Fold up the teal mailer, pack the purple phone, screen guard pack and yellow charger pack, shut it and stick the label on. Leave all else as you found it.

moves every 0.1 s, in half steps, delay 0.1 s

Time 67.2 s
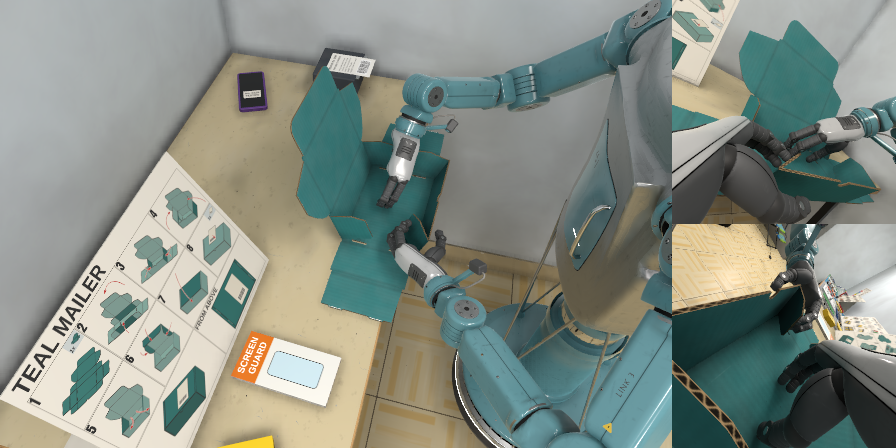C552 R526707435473596505475498403050t515515624i521579625m504579625e604678485 L539700402531524592595500468048t515484624i521423625m504418625e576673287

L493506510497500501500t500496500
Ri501501500 Lt500496500
L496502503498500499500t500496500
hold
Lt500497500
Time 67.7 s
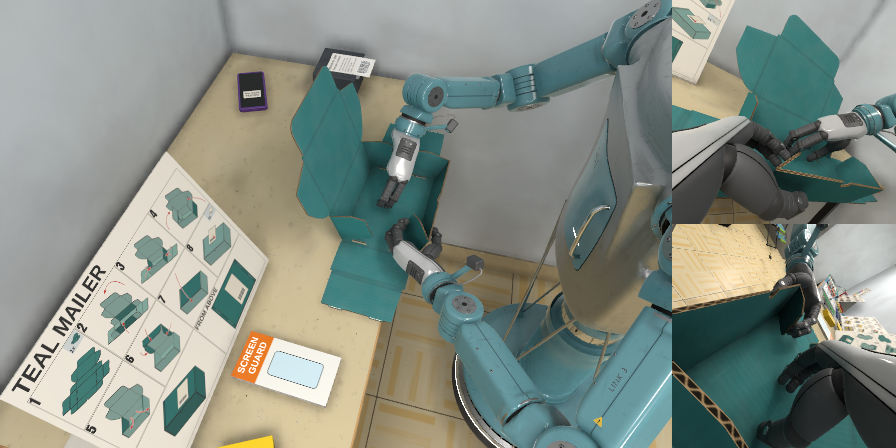C552 R526707435473596505475498403050t515515625i521580625m504579625e604678485 L539701404531526592595500468044t515478624i521421625m504418625e573672288

Lt500497500
Ri500500501 Lt500497500
Lt500497500
Lt500497500
Lt499500500
Rt503501500 Lt501490497i500508499m500504499
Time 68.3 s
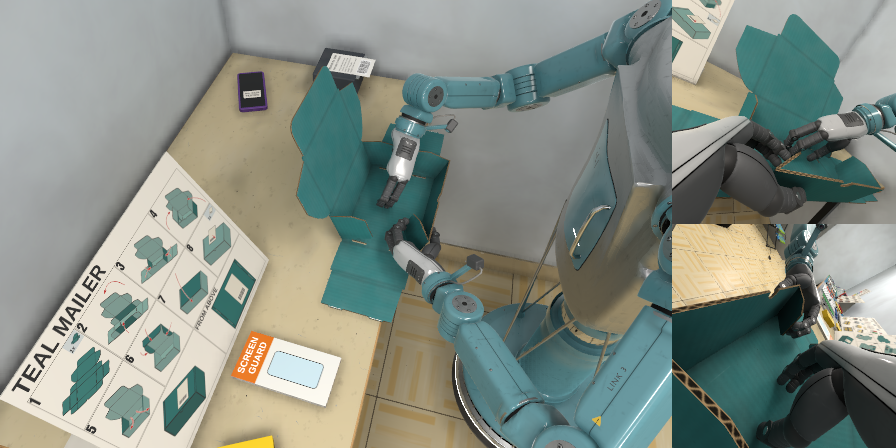C552 R526707435473596504475497403050t515514625i521579626m504579625e604678485 L539701404531526592595500468040t515474625i521421625m504418625e572672288

Lt502476491i499518497m500509498
Lt504463484i499526494m500514497
Lt503470486
Ri501501499 Lt502478490i500516495m500510498
Lt502481491i500518494m500507499
